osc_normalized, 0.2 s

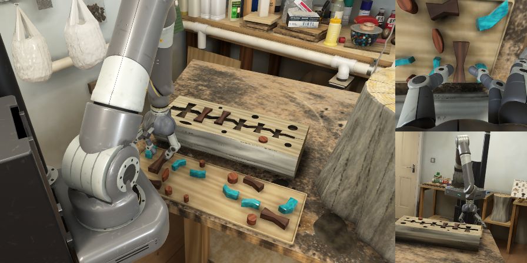R 336 355 61, -4 5 -100, -53 84 6, 33, tips 0 -29 176, 30 119 162, 0 27 178, -30 125 156. Base. Camera -34 -510 794, 43 70 -57, 85 -52 0

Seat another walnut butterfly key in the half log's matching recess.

[0.000, 0.002, -0.004, 0.000, 0.000, 0.000, 0.56, 0.000, 0.000, 0.000, 0.000, -0.008, 0.007, 0.000, 0.000, 0.000, 0.000, 0.000, 0.000, 0.000, 0.000, 0.000]
